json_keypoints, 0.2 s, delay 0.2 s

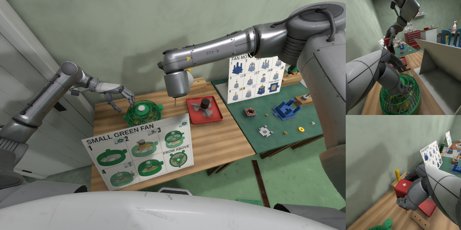R 631 35 271, 45 42 -79, 69 -73 0, 35, tips 14 24 133, 25 75 135, 6 76 135, -11 73 131. L 506 269 209, -31 -39 -87, -34 90 -29, 50, tips 13 -18 134, 25 -84 135, 7 -84 135, -11 -85 132. Base. Head 5 56. Camera 128 8 730, 56 4 -83, 8 -100 0
{"right": {"points": [577.3, -14.9, 365.4, 612.1, 55.5, 270.5, 650.0, 15.4, 270.7], "thumb": [14.3, 24.1, 133.5], "index": [24.7, 75.0, 135.3], "middle": [6.4, 75.9, 135.1], "ring": [-11.3, 73.4, 131.0]}, "left": {"points": [543.3, 316.7, 312.7, 494.4, 300.9, 198.7, 518.4, 238.0, 218.8], "thumb": [13.1, -17.6, 134.2], "index": [24.8, -84.0, 135.4], "middle": [6.8, -84.0, 135.2], "ring": [-11.3, -84.7, 131.5]}, "base": [0.0, 0.0, 0.000], "head": [0.082, 0.970]}

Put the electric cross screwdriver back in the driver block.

{"right": {"points": [653.1, -76.2, 375.2, 701.3, -17.8, 280.0, 724.8, -50.2, 280.4], "thumb": [18.3, 64.0, 118.5], "index": [22.5, 52.2, 128.1], "middle": [6.2, 63.4, 130.0], "ring": [-10.8, 67.4, 129.9]}, "left": {"points": [543.4, 317.1, 312.2, 494.3, 301.1, 198.3, 518.3, 238.4, 218.4], "thumb": [13.3, -17.8, 134.2], "index": [24.8, -84.0, 135.3], "ring": [-11.0, -84.9, 131.7]}, "head": [0.083, 0.969]}
